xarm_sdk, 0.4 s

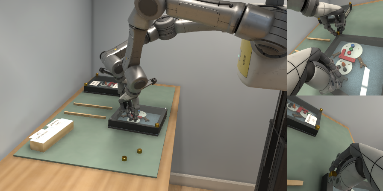R 626 -245 69, -1 0 -100, -43 -90 0, 9, tips 16 38 134, 26 64 135, 6 63 135, -11 44 64. L 543 -49 70, -25 -4 -97, -71 69 15, 5, tips 17 -40 135, 26 -61 135, 7 -61 135, -11 -43 71. Base. Camera 353 1172 635, 12 -93 -35, -99 -15 6
right.set_servo_cartesian([626.1, -245.3, 69.3, 179.8, 0.2, -25.6])
right.set_gripper_position(76)
right.move_thumb(16.5, 37.8, 133.7)
right.move_index(26.2, 63.5, 135.2)
right.move_middle(6.4, 63.0, 135.2)
right.move_ring(-10.7, 44.1, 63.8)
left.set_servo_cartesian([543.4, -48.8, 70.4, 171.2, -11.5, -132.3])
left.set_gripper_position(42)
left.move_thumb(16.7, -39.8, 134.7)
left.move_index(25.7, -61.1, 134.9)
left.move_middle(6.9, -61.1, 135.1)
left.move_ring(-10.5, -43.3, 71.4)
base.move(0.0, 0.0, 0.0)

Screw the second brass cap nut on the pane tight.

right.set_servo_cartesian([629.0, -245.7, 69.1, 180.0, -0.1, -77.1])
right.set_gripper_position(0)
right.move_thumb(18.0, 55.8, 127.3)
right.move_index(23.3, 51.8, 131.3)
right.move_middle(6.3, 55.2, 131.5)
right.move_ring(-10.6, 45.2, 60.8)
left.set_servo_cartesian([543.0, -49.3, 64.3, 171.0, -11.8, -132.3])
left.set_gripper_position(143)
left.move_thumb(16.6, -39.9, 134.7)
left.move_index(26.0, -62.1, 135.3)
left.move_middle(8.6, -84.4, 143.0)
left.move_ring(-10.6, -43.3, 71.5)
